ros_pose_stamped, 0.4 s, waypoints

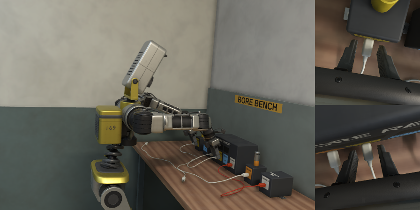R 588 58 56, 42 0 -91, 0 -100 0, 36. L 588 363 53, 42 0 -91, 0 -100 0, 36. Base. Camera -291 -1436 560, 31 94 -13, 95 -31 6
right_pose: {position: {x: 0.5884, y: 0.0585, z: 0.0561}, orientation: {x: -0.977, y: -0.002, z: -0.214, w: 0.001}}
right_gripper: {position: 0.0364}
left_pose: {position: {x: 0.5880, y: 0.3626, z: 0.0527}, orientation: {x: 0.976, y: 0.001, z: 0.216, w: 0.000}}
left_gripper: {position: 0.0364}
base: {forward: 0.0000, left: 0.0000, turn_left: 0.000}

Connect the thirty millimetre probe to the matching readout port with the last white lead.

right_pose: {position: {x: 0.5769, y: 0.0544, z: 0.0703}, orientation: {x: -0.977, y: 0.023, z: -0.214, w: -0.005}}
left_pose: {position: {x: 0.5795, y: 0.3647, z: 0.0647}, orientation: {x: 0.976, y: 0.006, z: 0.216, w: -0.001}}
